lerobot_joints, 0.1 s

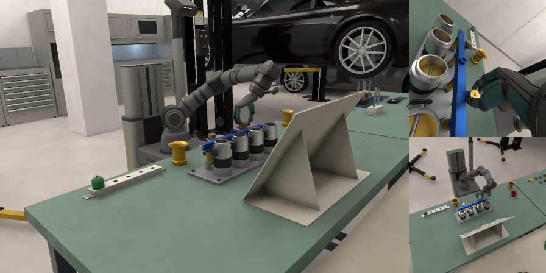R joints 122 -55 94 70 19 110 104, 454 27 124, 1 0 -100, -60 -80 0, 17, tips 14 24 104, 19 53 105, 3 55 106. Torso joints 430. Base. Camera 1188 -921 419, -68 68 -28, 71 70 -4
{"j1.pos": 121.9, "j2.pos": -54.7, "j3.pos": 94.1, "j4.pos": 70.5, "j5.pos": 19.4, "j6.pos": 109.7, "j7.pos": 104.2, "grip.pos": 21, "thumb_x.pos": 13.5, "thumb_y.pos": 24.3, "thumb_z.pos": 104.1, "index_x.pos": 18.6, "index_y.pos": 52.8, "index_z.pos": 105.1, "middle_x.pos": 3.4, "middle_y.pos": 54.8, "middle_z.pos": 105.7, "t1.pos": 430.3, "forward.pos": 0.0, "left.pos": 0.0, "turn_left.pos": 0.0}

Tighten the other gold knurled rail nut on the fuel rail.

{"j1.pos": 123.6, "j2.pos": -55.4, "j3.pos": 94.4, "j4.pos": 68.9, "j5.pos": 20.3, "j6.pos": 112.1, "j7.pos": 106.1, "grip.pos": 24, "thumb_x.pos": 13.8, "thumb_y.pos": 23.9, "thumb_z.pos": 103.8, "index_x.pos": 18.6, "index_y.pos": 54.8, "index_z.pos": 105.1, "middle_x.pos": 3.4, "middle_y.pos": 56.8, "middle_z.pos": 105.7, "t1.pos": 430.2, "forward.pos": 0.2, "left.pos": 0.1, "turn_left.pos": 0.0}
